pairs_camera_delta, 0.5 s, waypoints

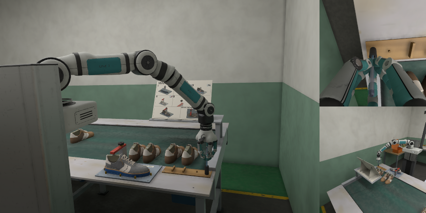R 241 261 1244, 5 98 17, -21 -16 97, 3, tips 0 -10 147, 9 -3 147, 5 8 148, -6 8 147, -10 -3 147. Base. Camera 578, -5 -98 -17

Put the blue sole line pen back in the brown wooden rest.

position x=+0 y=+6 z=+1 rotation rx=+0.0 ry=+0.0 rz=-0.1 grip=+3 thumb thumb_x=+0 thumb_y=-1 thumb_z=+0 index index_x=+1 index_y=+0 index_z=+0 middle middle_x=+0 middle_y=+1 middle_z=+0 ring ring_x=-1 ring_y=+2 ring_z=+0 little little_x=-1 little_y=+0 little_z=+0 | base forward=+0 left=+0 turn_left=+0.0
